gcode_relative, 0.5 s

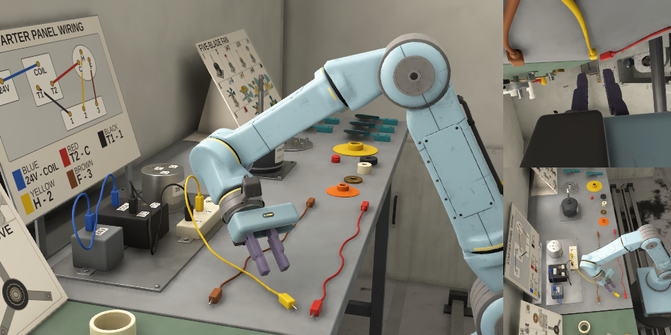R 415 148 48, -55 54 -64, -70 -71 0, 22. Base. Camera 160 1040 481, 28 -91 -29, -95 -30 0

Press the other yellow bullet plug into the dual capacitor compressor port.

G91 G1 X-23.2 Y18.7 Z-26.7
